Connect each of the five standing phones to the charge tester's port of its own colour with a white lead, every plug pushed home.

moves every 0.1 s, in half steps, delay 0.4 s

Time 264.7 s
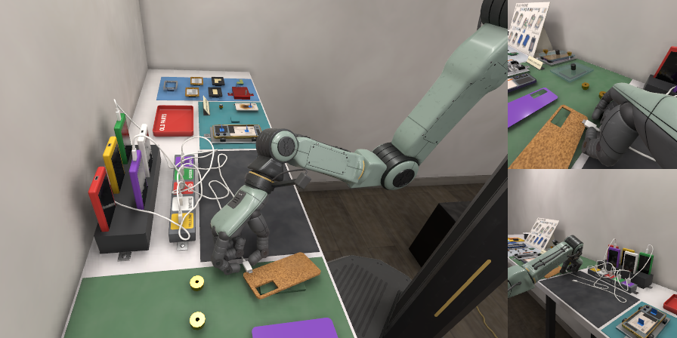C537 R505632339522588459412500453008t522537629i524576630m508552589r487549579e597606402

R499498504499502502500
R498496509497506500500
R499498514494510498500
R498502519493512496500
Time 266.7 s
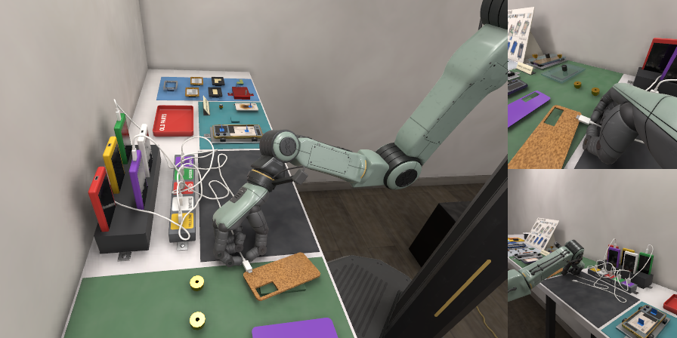C537 R505633343520584450407500462000t522542629i525568631m508552589r486549579e601608405

Ri501495499
Rt500503498i500498498m500500499
Rt500505498i500498498m500500496r500500497
hold
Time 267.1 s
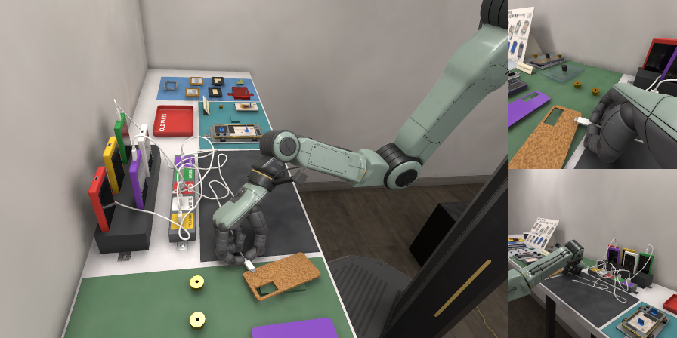C537 R505633343520584450407500462000t522544629i525563631m508552589r486549579e601608405

Rt500505499i500497499m500500496r500500496
R500498500t500506498i501495498m500500496r500500497
R500496500t501509496i502492496m500500496r500500497
R500494500t501509495i502492495m500500496r500500497
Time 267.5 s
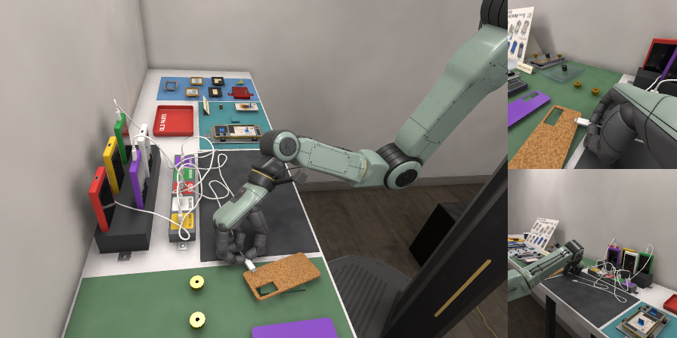C537 R505633343520584450407500462000t523545628i525562630m508553586r486549577e601608405

R500492500t500506497i500495497m500500496r500501497
R500490500i500495497m500500496r500501497
Rm500500497r500501497
Rm500501497r500501497
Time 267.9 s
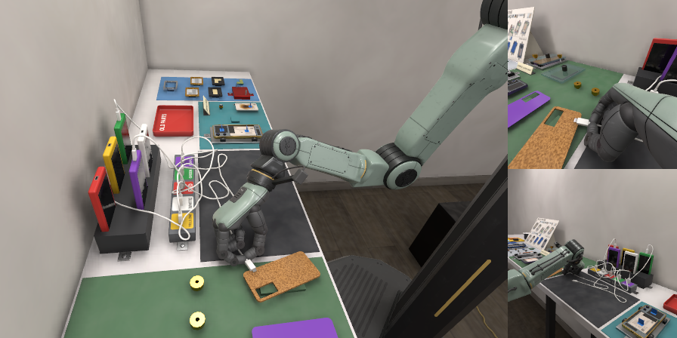C537 R505632343520584450407500462000t523547628i527560630m508553581r486549573e601608405

R500498500r500501497
Rr500501498
Rr500501499
hold
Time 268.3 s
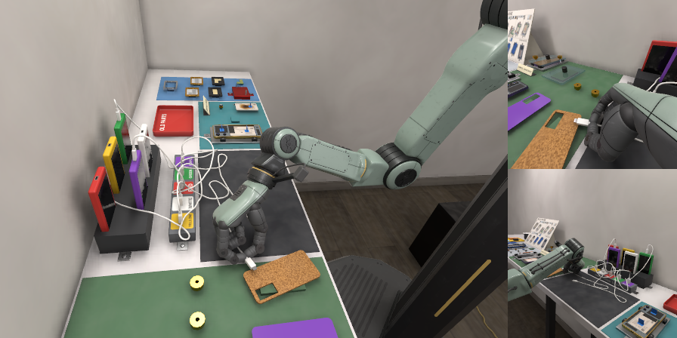C537 R505631343520584450407500462000t523547628i526561630m508553576r486551569e601608405

R500494503
R499478507
R496458517502498504500
R492436532505494512500
R487422544509490520500t500507497i500494496
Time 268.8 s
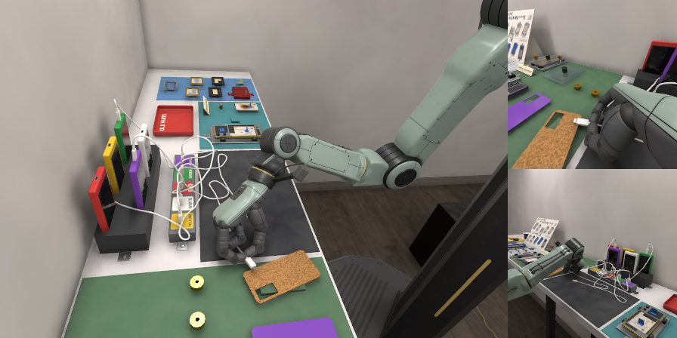C537 R505630343520584450407500462000t523547628i526561630m508554576r486552567e601608405

R480416556512486526500t501508496i501492495
R475418562514484530500t501510496i501491495
R468422564515482535500t501511495i501490494
R461426566515482538500t501512493i499490493
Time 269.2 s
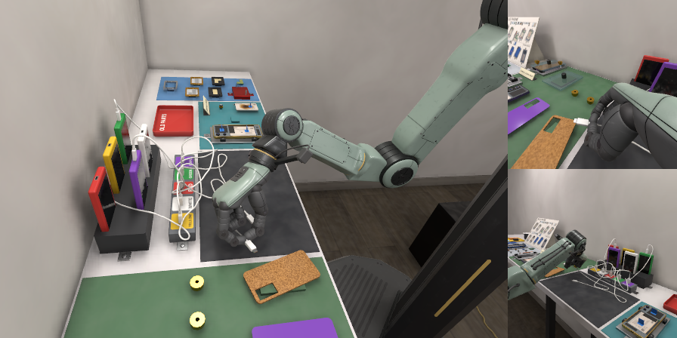C537 R503617350514588454409493458000t523547628i526561630m508554576r486552568e598607406

R455430567517480540500t501513493
R450436565520478542500t501510495i499492495
R442442561520478545500t502508496i501492496
R436446556520478548500t503509495i502491495
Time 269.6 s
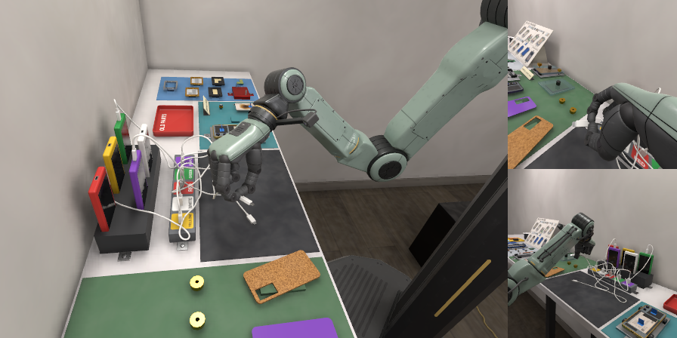C537 R495600364495594465420475446000t522548628i528560630m508554576r486552568e590604409

R428450550522476552500t503511494i502490493
R423456543524474553500t503512494i502489493
R420464535524474553500t504513493i503488492
R416470527522476552500
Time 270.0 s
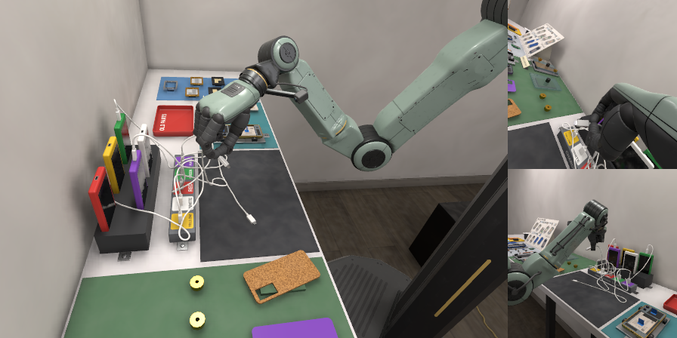C537 R481587378467592476442461429000t521548628i526560630m508554576r486552568e581599414

R415478518521478551500
R417484510519478549500
R419494501519480546500
R417500494518480544500
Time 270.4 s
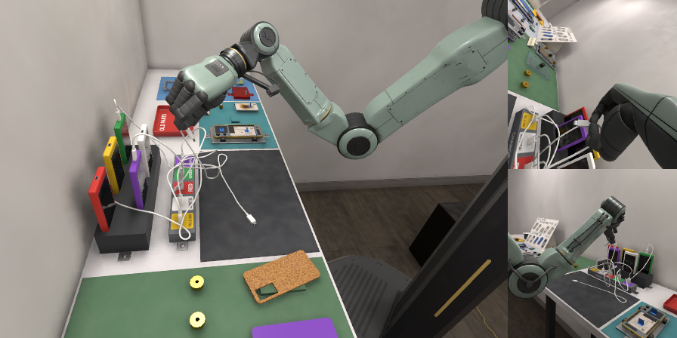C537 R462578387438576482475458413000t521548628i526560630m508554576r486552568e572593418

R418506487515484535500
R422514482511490525500
R430522481506494515500
R450522485
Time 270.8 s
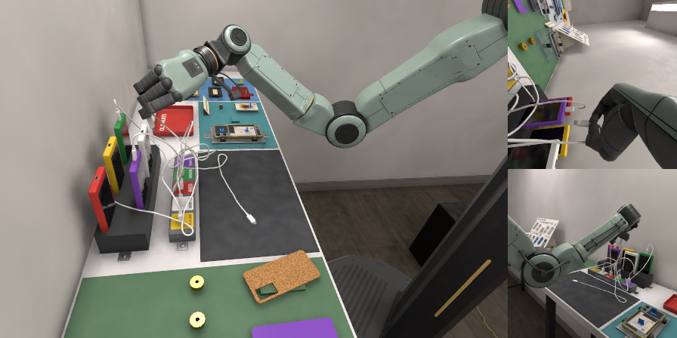C537 R443575387418553479503468405000t521548628i526560630m508554576r486552568e563586420

R470518489502500501500
R489512494
R500508497t503512494i502489493
R501506498t503508496i502492496r500500499
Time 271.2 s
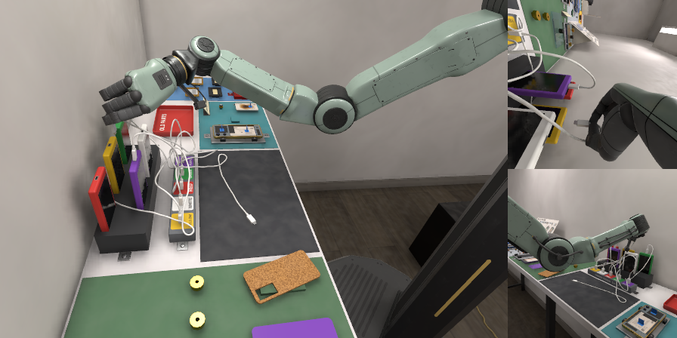C537 R427578384413544477512473404000t521548628i526560630m508554576r486552568e554576419

R501504498t502506497i501494497
hold
hold
Rr500500501
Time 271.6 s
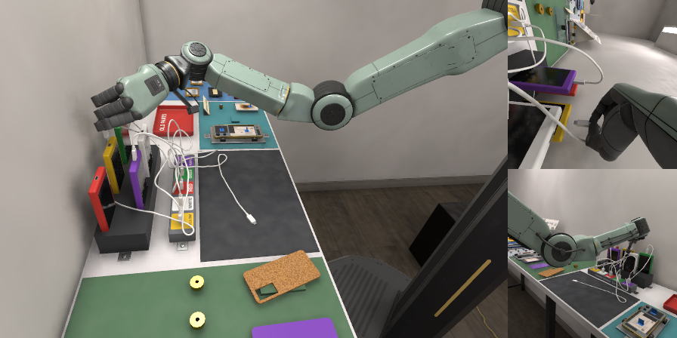C537 R426580383413544477512474404000t521548628i527560630m508554576r486552567e553575419

hold
R500502500
hold
R502502501499496502500
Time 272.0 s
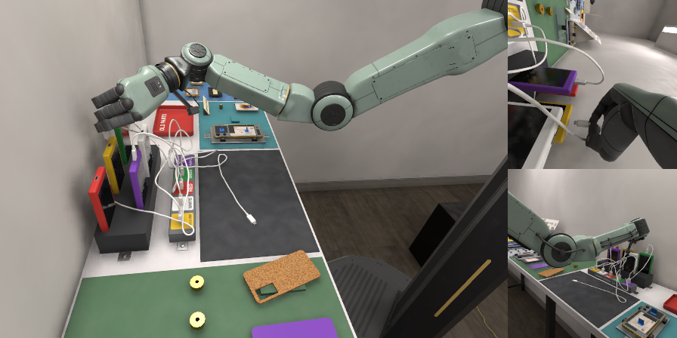C537 R426580383413544477512474404000t520547629i526560630m508554576r486552567e553576419

R502504501495490503500
R502506501492484504500
R502506501491482505500
R502506501492484506500
R502504501
